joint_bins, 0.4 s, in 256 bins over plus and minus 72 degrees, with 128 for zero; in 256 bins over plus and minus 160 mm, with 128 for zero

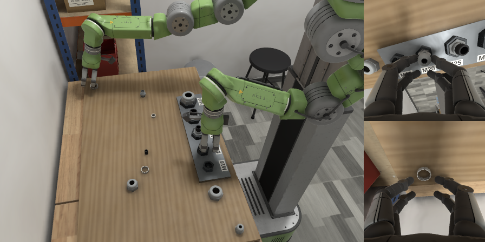R joints 9 44 18 30 155 88 59, 735 -294 49, 29 -2 -96, 7 100 0, 42, tips 18 -28 146, 18 29 146, -18 29 146, -18 -28 146. L joints -13 -59 81 85 52 -137 139, 330 140 65, 0 0 -100, -27 -96 0, 23, tips 19 19 148, 18 -20 148, -18 -16 146, -18 14 146. Torso joints 773. Base. Camera 547 740 832, -14 -68 -72, -98 19 1

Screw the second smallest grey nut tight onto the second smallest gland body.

128 128 128 128 128 128 128 85 128 128 128 128 128 128 128 128 128 128 128 128 128 129 127 128 128 128 124 13 128 118 124 128 141 122 128 140 123 128 116 123 128 128 128 128
